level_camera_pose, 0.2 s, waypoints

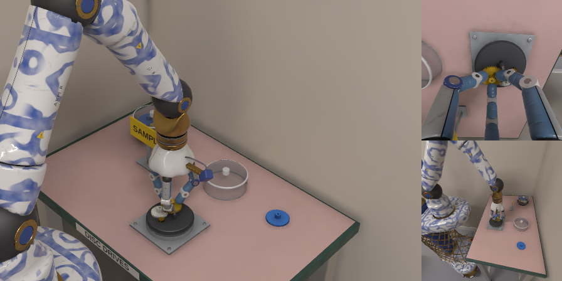R -52 884 986, -1 100 0, -94 -1 -34, 17, tips 0 -16 146, 15 8 146, -14 8 146. Base. Camera 939, 2 59 80, 100 -3 0
R487721497499600500406499466017t500500500i500500500m500500500 B500500500

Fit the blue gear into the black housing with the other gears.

R487717496499600500406499466017
